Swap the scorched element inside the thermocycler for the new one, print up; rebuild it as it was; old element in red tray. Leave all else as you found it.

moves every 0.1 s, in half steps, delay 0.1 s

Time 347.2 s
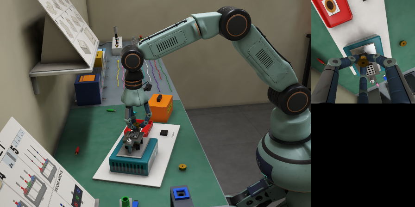C524 R478630491500600500539500408021t500481646i517509646m485509646e561544505

R500498500498606500500
R500500500498606500500
R500498500500608500500
R500498500500608500500
R500500500500606502500
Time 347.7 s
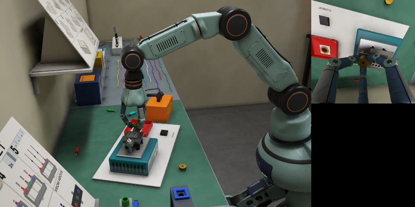C524 R478630492500600500441500419021t500481646i517509646m485509646e561544505

R500498500500608502500
R500498500498608500500
R500500500498608500500
R500498498500606502500
R500498498500606502500
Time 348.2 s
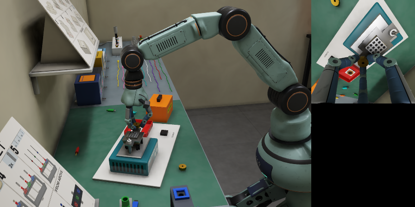C524 R478630492500600500400500509021t500481646i517509646m485509646e561544505

R500498500500608500500i486495493m512491493
R500498500498606500500
R500498500500608502500
R500498500500608502500
R498498500500606500500
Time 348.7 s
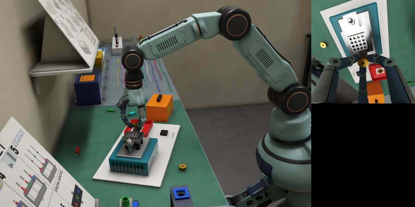C524 R478630492500600501455500589021t500481646i516509646m484508646e561544505

R498498500498608500500
R500500500500608502500
R500498500500608502500
R500498500500600500500
R498500500500562500500m512489493
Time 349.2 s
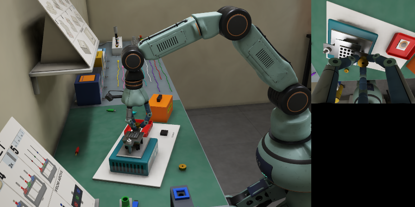C524 R478630492500600500553500585021t500481646i516509646m484510646e561544505

hold
R500498500
Ri486497494m511487492
Rt500507497i489498496m509491495
R500498500500496500500t500502499i496499498m503496498
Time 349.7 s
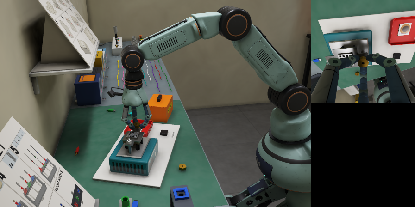C524 R478630492500600500573500568021t500481646i517508646m485510646e561544505

R500498500500492500500t500499500i501500500m499501500
Rt500497500i503502500m497502500
R500496500500496500500t500495500i504503500m496502500
R502482498500482500500t500490500i507505500m491504500
R507466495500464500500t500493500i505504500m493502500
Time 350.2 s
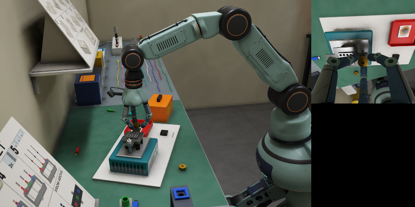C524 R478629492500600500569500573029t500477646i520510646m482513646e561544505

R528468484500444500500t500495500i505504500m494502500
R551480472500428500500t500498501
R565496467500422500500
R567514463500420498500
R565530465500418498500
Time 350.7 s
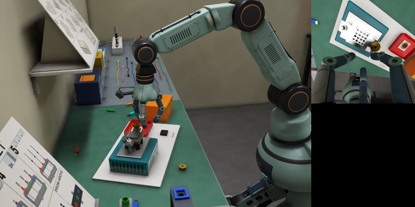C524 R490624485499600500515500599044t500470647i526515646m475515647e570537505

R563544465500416498500
R560552468500416500500
R555558471500416500500
R553560473500416498500
R549560472500416498500
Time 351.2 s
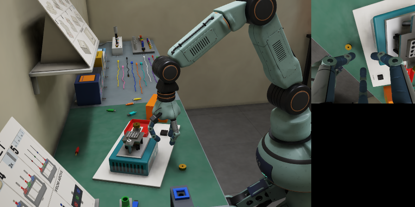C524 R507638477500600501439499579044t500470647i526515646m474515647e578533503

R547560473500420500500
R542554478500430500500
R530542484500446498500
R516530491500466498500
R509520496498482500500
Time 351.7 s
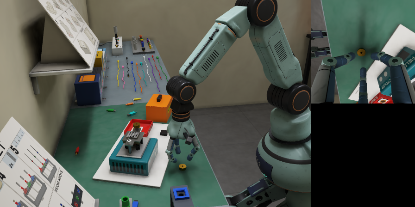C524 R518652471500600501403500526044t500470647i526515646m474515647e578533500

R502508498
R502502500500500500500
hold
hold
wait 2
R500520498
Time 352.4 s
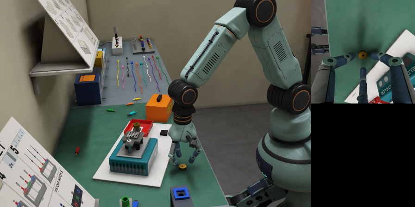C524 R519654471500600500402500521044t500470647i526515646m474515647e577534500

R502538498
R500538498
R500528500
hold
R500504500
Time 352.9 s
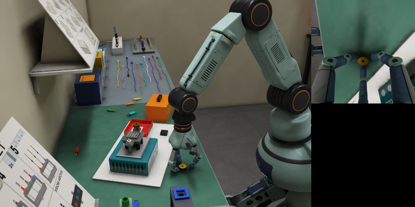C524 R519661470500600500402500522044t500470647i526515646m474515647e573536498

hold
Rt500506500i496498501m505497500
Rt500512500i491495501m510494500
Rt500512500i490495500m510494500
Rt500503499i496498499m503498499
Rt500508496i488493495m511493495
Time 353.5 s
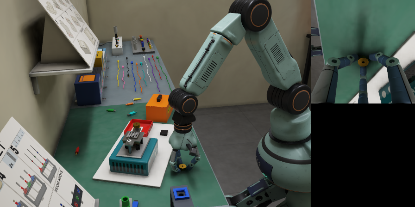C524 R519662470500600500402500522027t500480647i520511647m482511647e573536498

Rt500513494i483490491m517490491
R500500500t500515494i481489490m519489490
R500490500
R500480500
R500476500
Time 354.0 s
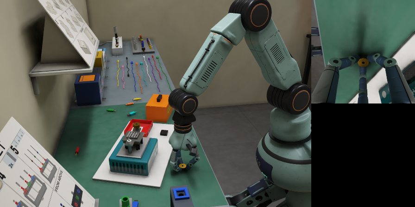C524 R519661470500600500402500522021t500482646i516509645m484509646e573536498

R500478500t500514493
hold
hold
R500500500
hold
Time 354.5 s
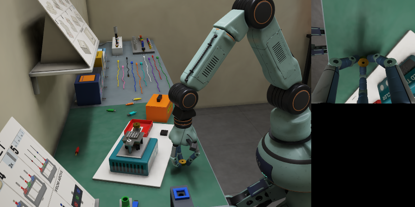C524 R519657470500600500402500522020t500482646i516510645m484509646e575535499

R498496500500496500500
R494486499500482500500
R490476500500462500500
R487472501500438498500
R482468500500420498500
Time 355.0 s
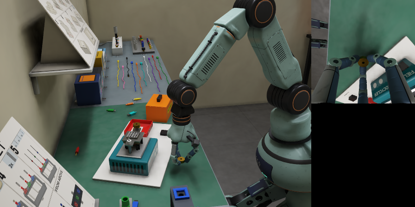C524 R517653470500600500400500500020t500482646i516510645m484509646e576534500

R471464500500414500500
R463458500500410500500
R459458499500412500500
R457460499500412500500
R457462499502412500500
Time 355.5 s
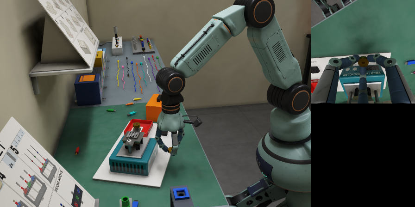C524 R508643470500600500432500426020t500482646i516510645m484509646e576534500

R457460499502412500500
R455460498500412500500
R455462500500412500500
R453464500500412500500
R451466500500412500500i484489491m518491490
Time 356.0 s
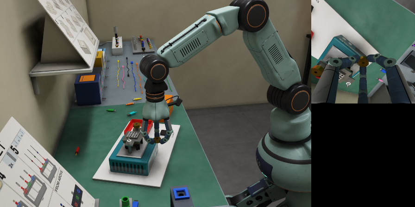C524 R496632470501600500510500400020t500482646i516510645m484509646e571537500

R451472500500412500500
R449478499500410502500
R447482499500410502500
R449486499502412500500
R455494498502416500500
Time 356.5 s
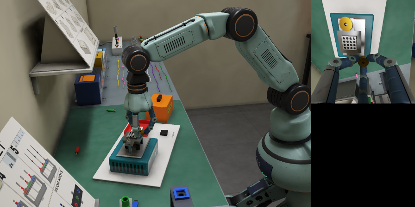C524 R481625469500600500581500441020t500482646i517509646m485509646e563543498

R466502499500426500500
R475506501500444500500
R481506502500462502500
R488504499500480502500
R494500499
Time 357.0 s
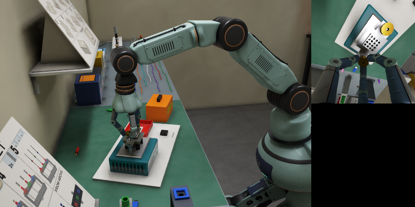C524 R473626469500600500600500492020t500482646i517509646m485509646e555550496

R496500499i482491490
hold
hold
hold
hold
R500504500
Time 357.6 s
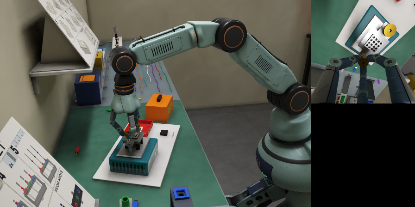C524 R473626469500600500600500493020t500482646i516510646m485509646e555551496

R500506500
R500508500
R500508500
R500508500
R500508500
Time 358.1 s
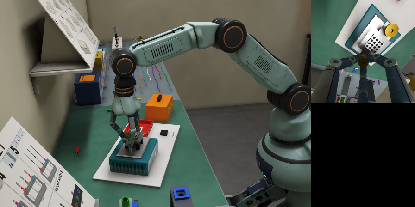C524 R473628469500600500600500493020t500482646i516510646m485509646e555551496

R500508500
R500510500
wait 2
Ri483489491
hold
R500502500500508500500t500513494i484490491m517491491
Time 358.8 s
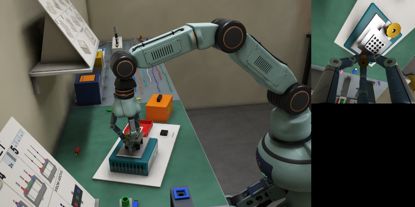C524 R473629469500600500600500493020t500482645i516510646m485509646e554552496

R500502502500546500500t500512494i485491492m516491491
R500502502498586500500m515491492
R500502502498606500500t500511495i486492493m514491493
R500502502500610500500
R500502502500612500500m514492493
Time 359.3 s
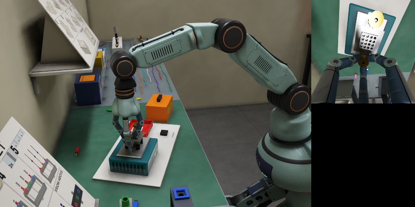C524 R473629469500600500582500443021t500482645i517509646m485510646e554552496

R500504502500612500500
R500504502500608500500i487493494m513492493
R500502500500610500500t500510496
R502502500500610500500
R502504500500608500500
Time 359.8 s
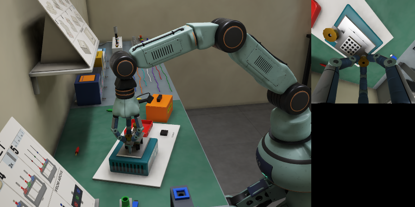C524 R473629469500600500492500400021t500482646i517510646m485510646e554551496

R502504500498612500500
R502504500498610500500
R500504500500608500500
R500504500500610500500
R502504500498612500500
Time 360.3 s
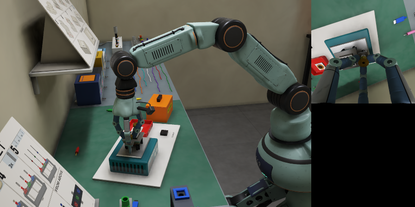C524 R473629469500600500411500455021t500482646i517510646m485510646e555551496

R500504498498612500500
R500504498500610498500
R500504498500612500500
R500504498500610500500
R500502498498608500500
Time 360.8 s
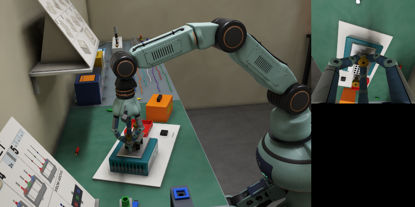C524 R473629469500600500416500555021t500482646i517510646m485510646e555551496

R500504500498608500500
R500504500500610500500
R498504498500610500500
R498504500500610500500
R498502500500610500500
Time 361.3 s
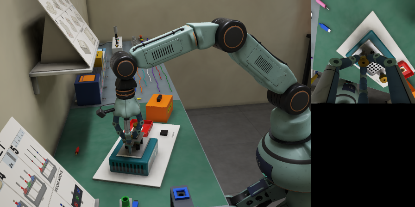C524 R473629469500600500504500600021t500482646i517510646m485510646e555551496

R498504500500604500500t500508496i490495495m509494495
R498504500500566500500t500503499i496498499m503498499
R500504500500528500500t500499500i501500500m499501500
R500504500500508500500t500497500i503501500m498502500
R500502500500496500500t500495500i504503500m496502500
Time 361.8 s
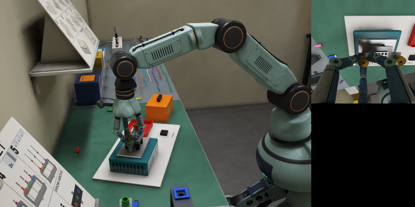C524 R473629469500600500569500573023t500481646i517510646m484510646e554552496

R500502500500454500500t500493500i505503500m495502500
R500500500500412500500i503502500
R500498500500396500500t500497500
R500498500500392500500
R500500500500390500500
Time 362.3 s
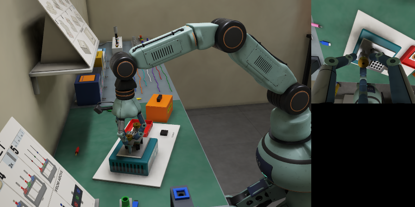C524 R473630469500600500522500598035t500474646i522513646m478513646e554552496

R500500500500392500500
R500500500500392500500
R500500500502390500500
R500500500502392500500
R500500500500390498500
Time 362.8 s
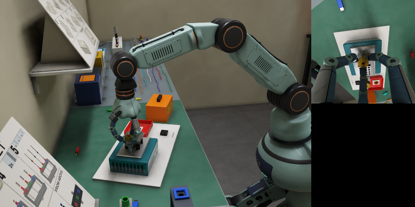C524 R473630469500600500427500569035t500474646i522513646m478513646e555551496

R500500502500392498500
R500500500500392500500
R500498500500390500500
R500500500500390500500
R500500500500390500500
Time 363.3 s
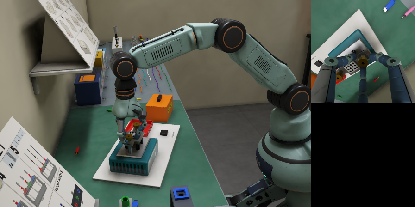C524 R473630469500600500404500472035t500474646i522513646m478513646e554552496

R500500500500390500500
R500500500502390500500
R500500500502392500500
R500500500500390500500
R500500500500388500500
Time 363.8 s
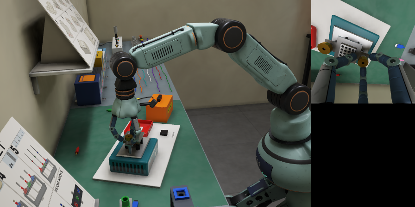C524 R473630469500600500476500403035t500474646i522513646m478513646e554552496

R500500500500392500500
R500498500500394500500
R500500500502392500500
R500500500502390500500t500505500i496498500m504497500
R500500500500388500500t500501500i499499500m501499500
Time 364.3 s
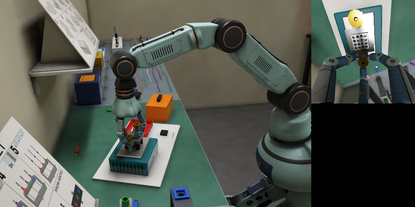C524 R473629469500600500571500430035t500474646i522513646m478513646e554551496

R500500500500400500500t500504499i494496498m506496498
R500500500500438500500t500504500i496498500m504498500
Rt500503501
Rt500503501i501501501
Rt500504501i502501501m498502501
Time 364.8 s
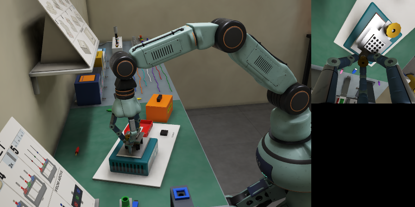C524 R473629469500600500600500493025t500479646i518510646m483510646e554552496

R500500500500508500500t500503499i496498499m504498499
R500500500500546500500t500506497i491495496m508495496
R502500500500586500500t500504497i493496497m507496497
R500500500500606500500t500505497i493496497m506496497
R500500500500608500500t500506497i492496496m507495496
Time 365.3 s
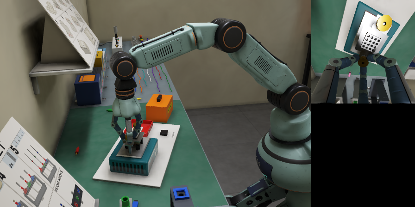C524 R473629469500600500591500459022t500481646i517509646m484510646e555551496

R500500500500608500500t500507497i490496496m509494496
R500500500500608500500t500508497i489495495m510493495
R500498500500608500500t500509496i488494494m511492494
R500498500500608500500t500510496i487494494m512492494
R500500500500608500500
